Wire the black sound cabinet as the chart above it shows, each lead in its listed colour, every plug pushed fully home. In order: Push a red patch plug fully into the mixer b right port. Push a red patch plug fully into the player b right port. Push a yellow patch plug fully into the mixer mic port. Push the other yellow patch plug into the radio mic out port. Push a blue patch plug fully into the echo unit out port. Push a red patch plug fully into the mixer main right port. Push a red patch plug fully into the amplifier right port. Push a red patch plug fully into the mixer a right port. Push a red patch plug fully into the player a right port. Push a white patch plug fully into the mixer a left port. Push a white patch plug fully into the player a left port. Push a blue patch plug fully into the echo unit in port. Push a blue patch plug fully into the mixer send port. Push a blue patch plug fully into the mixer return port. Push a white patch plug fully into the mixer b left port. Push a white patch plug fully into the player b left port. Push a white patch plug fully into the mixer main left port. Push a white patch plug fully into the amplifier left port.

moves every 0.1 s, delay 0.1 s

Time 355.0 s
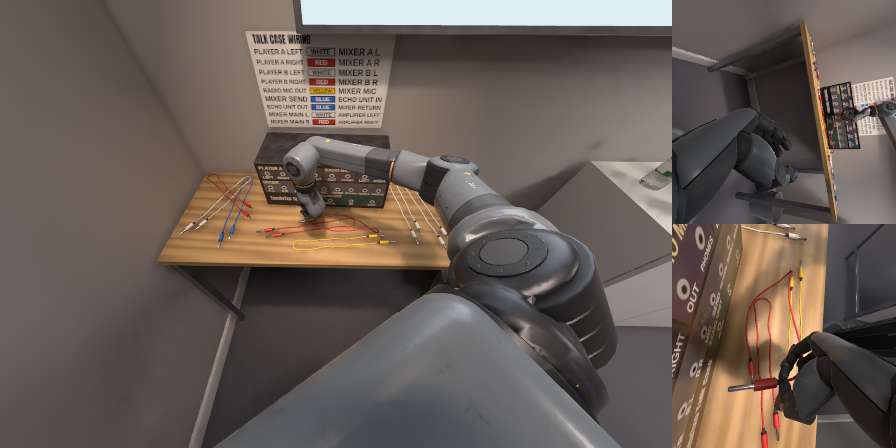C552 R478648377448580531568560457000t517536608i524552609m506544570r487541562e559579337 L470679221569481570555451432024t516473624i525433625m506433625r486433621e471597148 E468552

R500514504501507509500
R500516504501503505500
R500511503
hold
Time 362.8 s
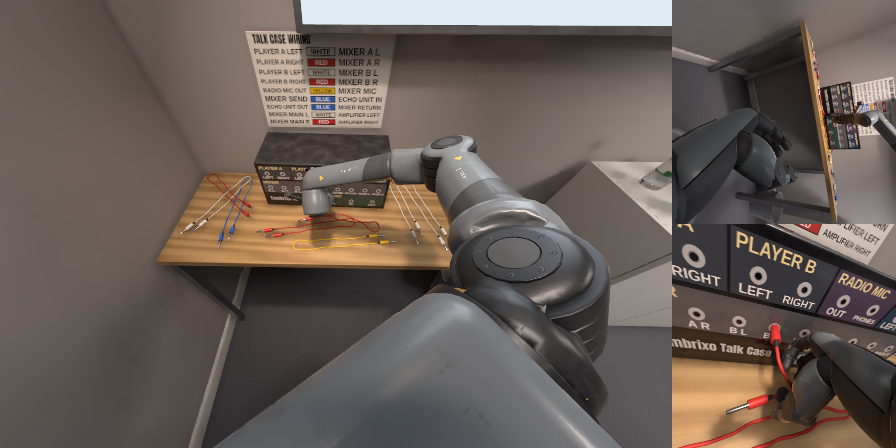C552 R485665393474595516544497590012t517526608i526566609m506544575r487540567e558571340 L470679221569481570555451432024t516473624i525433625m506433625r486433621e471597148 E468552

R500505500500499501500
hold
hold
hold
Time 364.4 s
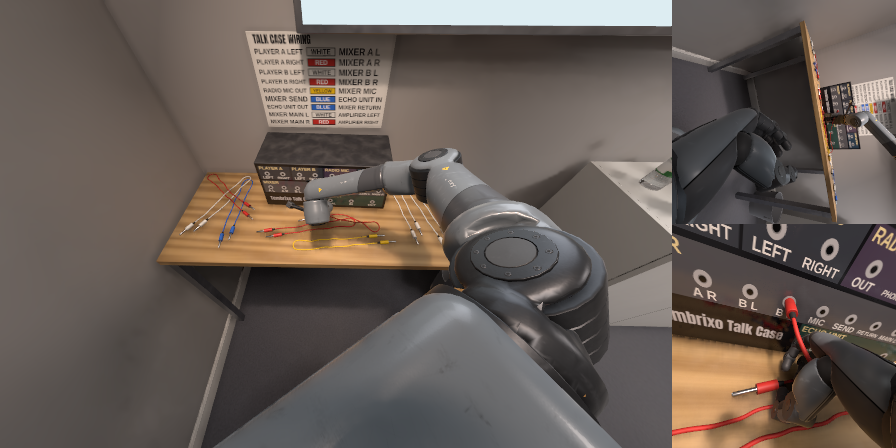C552 R484675392473595514541498591012t517526608i526566609m506544575r487540567e554576339 L470679221569481570555451432024t516473624i525433625m506433625r486433621e471597148 E468552

R500505500
R500506500
R500506500
R500500500
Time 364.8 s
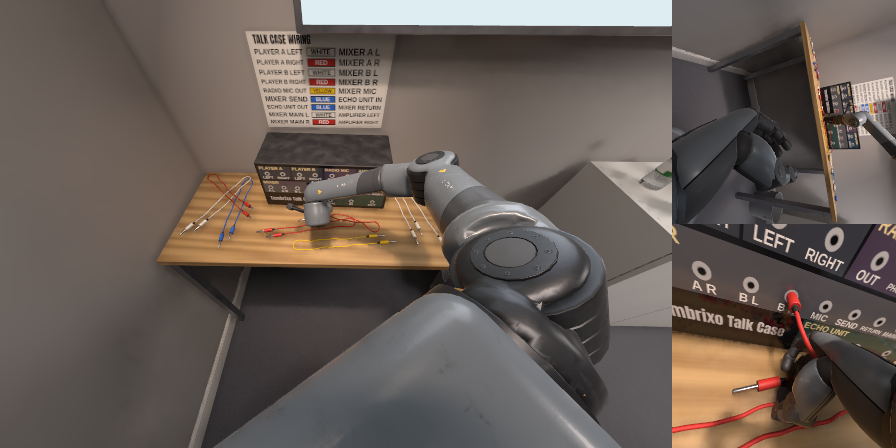C552 R484677392473595514541498591012t517526607i526566609m506544575r487540567e553578339 L470679221569480570555451432024t516473624i525433625m506433625r486433621e471597148 E468552

hold
hold
hold
hold
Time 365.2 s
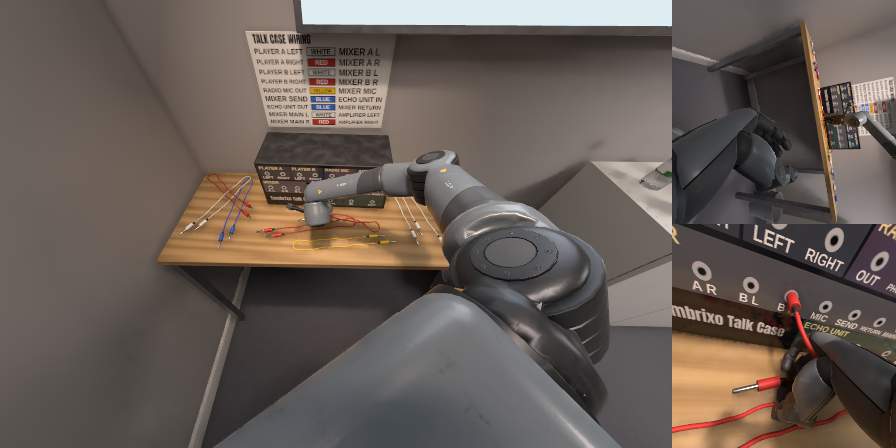C552 R484676392473595514541498591012t517526607i526566609m506544575r487540567e553577338 L470679221569481570555451432024t516473624i525433625m506433625r486433621e471597148 E468552

hold
hold
R500501500t500500501
R500502500
R500503500
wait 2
R500503500
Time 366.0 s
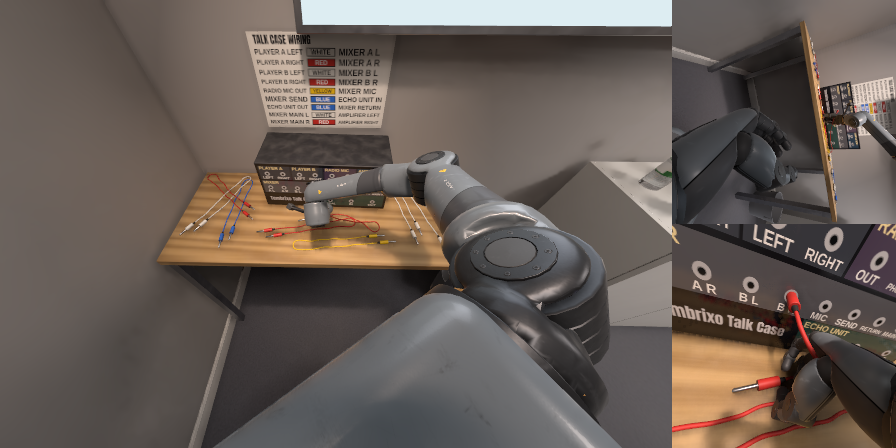C552 R484677392473595514541498591012t517527608i526566609m506544575r487540567e553578339 L470679221569480570555451432024t516473624i525433625m506433625r486433621e471597148 E468552

hold
R500504500
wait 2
R500503501t500504500i500495500
R502502501
R503502502
R503502502i500495500
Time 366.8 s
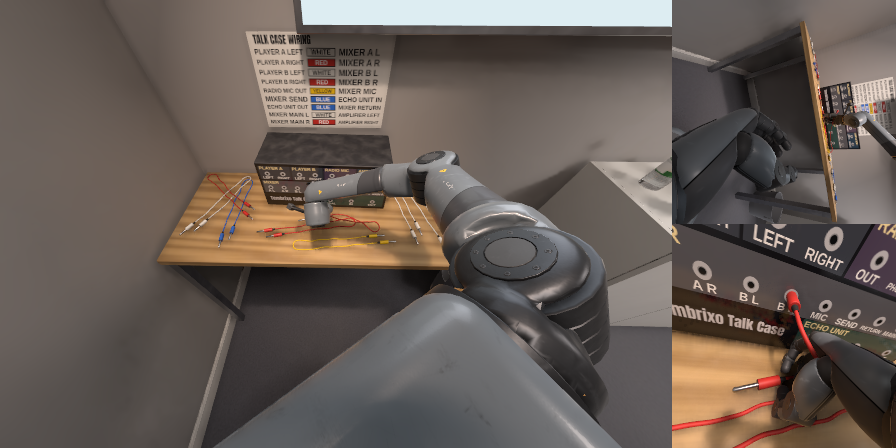C552 R484677392473595513540499591008t518529608i525562609m506544575r487540567e553578339 L470679221569480570555451432024t516473624i525433625m506433625r486433621e471597148 E468552

Rt500498500i500495500
hold
Ri499495500
Ri499495500
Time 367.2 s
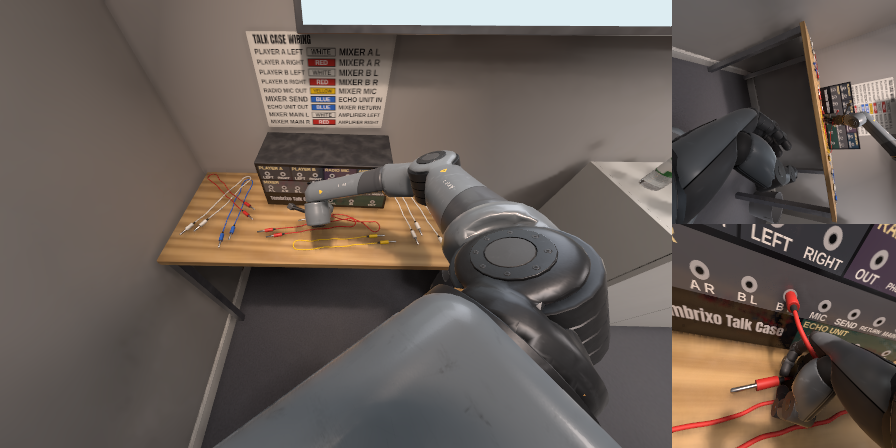C552 R484677392473595514541498591006t518528607i525557609m506544575r487540567e554577338 L470679221569481570555451432024t516473624i525433625m506433625r486433621e471597148 E468552

hold
Ri500495500
Ri500495499
hold
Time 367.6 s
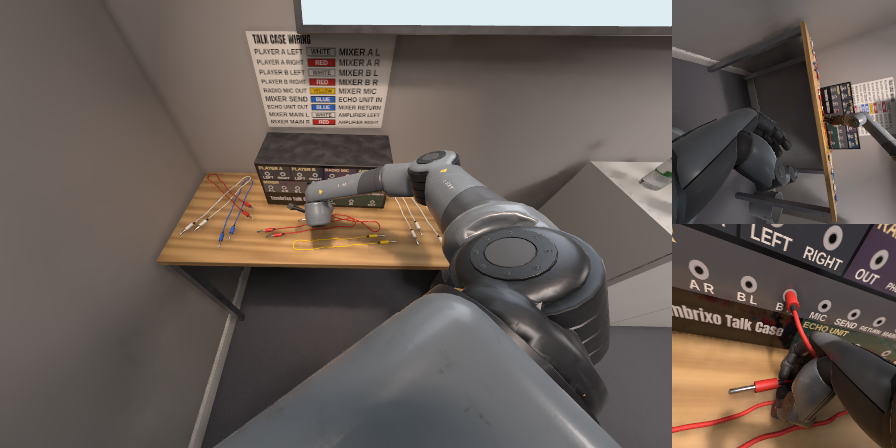C552 R484677392473595514541498591003t518528607i524552609m506544575r487540567e554577339 L470679221569481570555451432024t516473624i525433625m506433625r486433621e471597148 E468552

Rt499501500i500499499
Rt500506499i500496498m500500498r500500498
Rt500510497i499493495m500500497r500500497
Rt500512496i499491494
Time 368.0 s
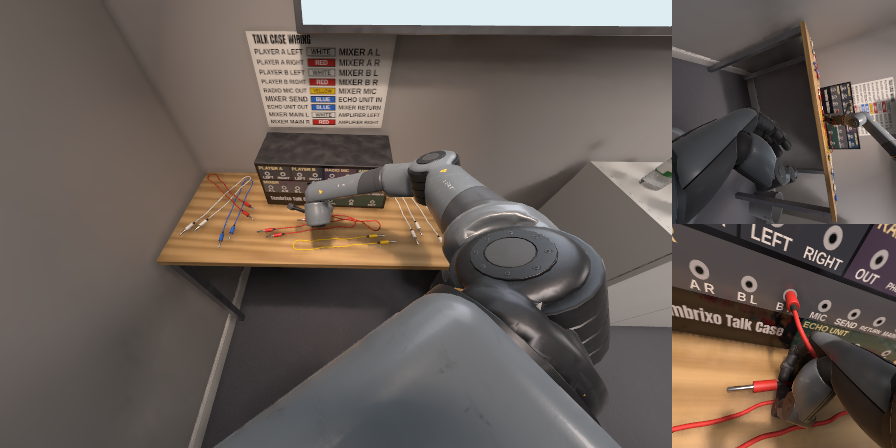C552 R484677392473595514541498591000t518529607i524548608m506544574r487540566e554577339 L470679221569480570555451432024t516473624i525433625m506433625r486433621e471597148 E468552

R501501501t500511496i499491494m500500497r500500497
Rt500509497i499492495m500500497r500500497
Rt500510497m500500497r500500497
R500499500i499491494m500500497r500500497
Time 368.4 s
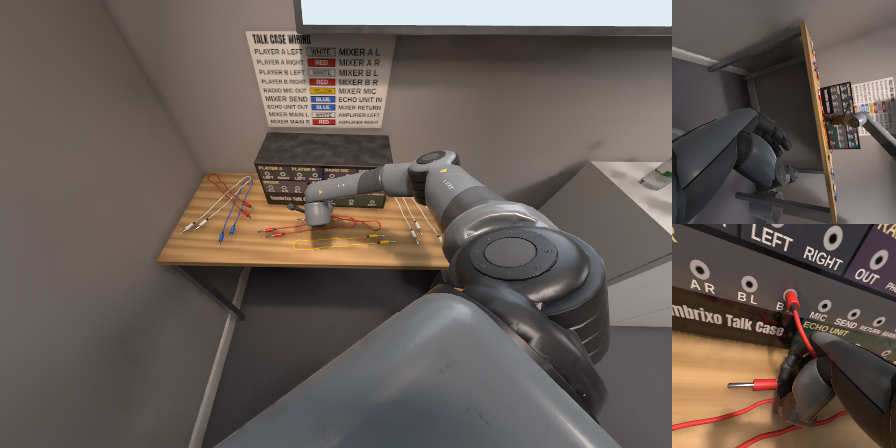C552 R484677392473595514541498591000t518531607i524547608m506544570r487540562e554577339 L470679221569480570555451432024t516473624i525433625m506433625r486433621e471597148 E468552

R501489500t501512496m500500497r500500497
R501475501
R500460500t501513494i499489492m500500497r500501498
R500451496m500500497
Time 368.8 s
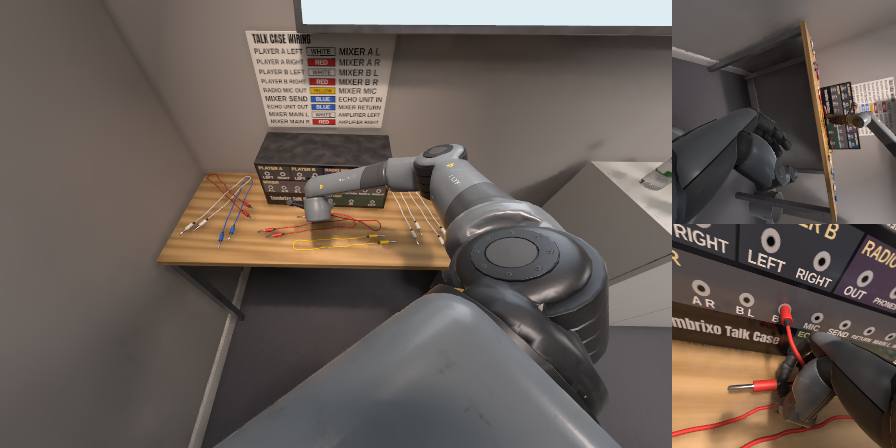C552 R484669392473595514541498591000t518532608i524548608m506544567r487540559e556574339 L470679220569481570555451432024t516473624i525433625m506433625r486433621e471597148 E468552

R500452494500505500500r500501499
R500459494500512500500m500501498r500501499
R499468495499518500500
R499475495499523500500
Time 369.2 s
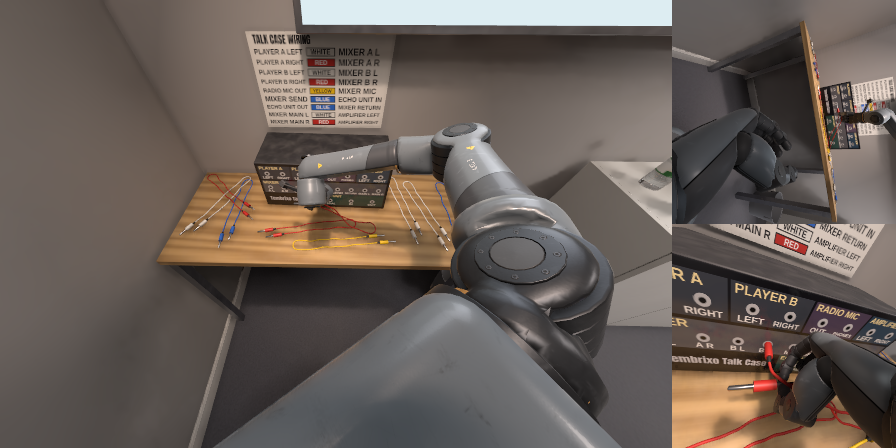C552 R485649390475595518554498584000t517532608i524548608m506545564r487542557e560564341 L470679221569481570555451432024t516473624i525433625m506433625r486433621e471597148 E468552

R499478495498525501500r500501499
R499479495496524502500
R500479495493523504500
R500481494490522506500
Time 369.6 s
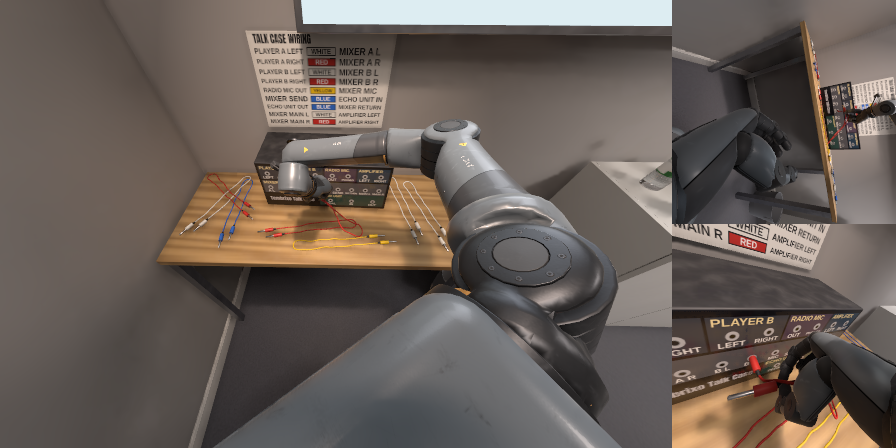C552 R485642388480596521578503563000t516533608i524548609m506545564r486543557e555564341 L470679220569481570555451432024t516473624i525433625m506433625r486433621e471597148 E468552

R501481494490521508500
R500481494490520509500
R500481493491520510500t504512494
R500480492491521511500
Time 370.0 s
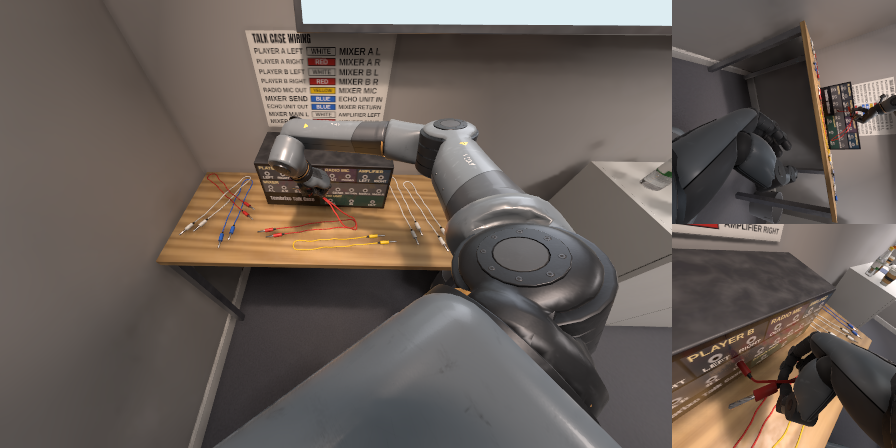C552 R484634385473595513593522529000t515534608i524548609m506545564r486543557e554563341 L470679220569481570555451432024t516473624i525433625m506433625r486433621e471597147 E468552

R500479490492521512500t504511495i499489491
R500478488494521513500t504508496i499491493
R500480485495521513500t504505497i500494494m500499502r500500502
R501484482496520514500t504503498i500494495m500499503r500499503
